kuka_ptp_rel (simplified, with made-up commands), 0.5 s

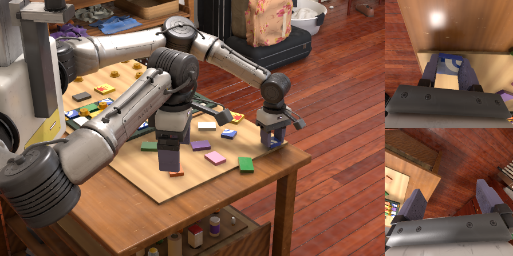R joints 113 45 -87 107 112 -104 65, 460 -203 358, 0 0 -100, 0 -100 0, 94. L joints 93 45 -118 64 104 -68 -34, 624 430 34, 0 0 -100, -76 -65 0, 39. Torso joints 228. Base. Camera 684 -1209 991, -16 86 -49, 98 18 -1

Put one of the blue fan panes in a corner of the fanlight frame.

R: PTP_REL {A1 -0.01, A2 0.09, A3 -0.01, A4 0.12, A5 0.01, A6 -0.01, A7 0.02}
L: PTP_REL {A1 8.87, A2 13.24, A3 -3.56, A4 13.76, A5 -2.85, A6 -2.58, A7 24.60}
L: GRIP(29.0)
